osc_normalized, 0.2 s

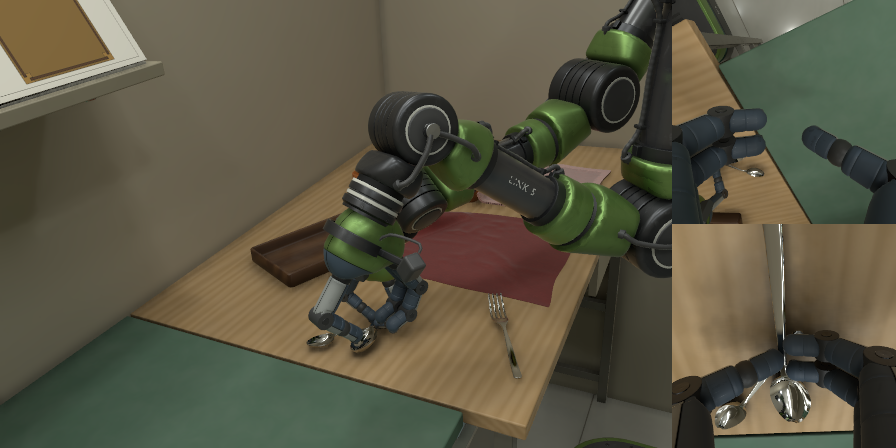R 465 275 10, 0 0 -100, -100 -4 0, 0, tips 0 -9 129, 12 8 130, -12 8 131. L 343 502 170, 0 0 -100, 47 88 0, 26, tips 0 22 130, 12 -21 130, -12 -21 130. Base. Camera 37 1024 593, 49 -76 -42, -86 -50 -10

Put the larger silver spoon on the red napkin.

[0.002, -0.001, 0.003, 0.000, 0.000, 0.000, 1.00, 0.000, 0.009, -0.003, 0.000, -0.008, -0.004, 0.000, -0.008, -0.004, 0.000, 0.000, 0.000, 0.000, 0.000, 0.000, 0.58, 0.000, 0.000, 0.000, 0.000, 0.000, 0.000, 0.000, 0.000, 0.000, 0.000, 0.000, 0.000]
